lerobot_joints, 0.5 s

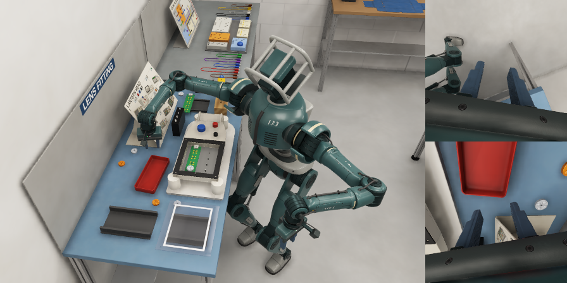R joints 101 59 -102 90 -88 97 -25, 473 -380 121, -10 -15 -98, 82 -57 0, 45. L joints 120 79 -110 104 98 -97 -66, 399 422 173, 1 -1 -100, 100 -1 1, 38. Torso joints 379. Base. Camera 1060 840 1364, -45 -58 -68, -77 63 -2
{"right_j1.pos": 101.3, "right_j2.pos": 58.6, "right_j3.pos": -101.9, "right_j4.pos": 89.7, "right_j5.pos": -88.4, "right_j6.pos": 97.2, "right_j7.pos": -25.2, "right_grip.pos": 41, "left_j1.pos": 120.5, "left_j2.pos": 79.3, "left_j3.pos": -110.4, "left_j4.pos": 104.4, "left_j5.pos": 98.1, "left_j6.pos": -97.1, "left_j7.pos": -65.7, "left_grip.pos": 35, "t1.pos": 379.4, "forward.pos": 0.0, "left.pos": 0.0, "turn_left.pos": 0.0}

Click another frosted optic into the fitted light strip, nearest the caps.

{"right_j1.pos": 96.8, "right_j2.pos": 52.3, "right_j3.pos": -106.6, "right_j4.pos": 59.1, "right_j5.pos": -90.7, "right_j6.pos": 95.2, "right_j7.pos": -37.6, "right_grip.pos": 41, "left_j1.pos": 120.5, "left_j2.pos": 79.3, "left_j3.pos": -110.4, "left_j4.pos": 104.4, "left_j5.pos": 98.1, "left_j6.pos": -97.1, "left_j7.pos": -65.7, "left_grip.pos": 35, "t1.pos": 379.0, "forward.pos": 0.0, "left.pos": 0.0, "turn_left.pos": 0.0}
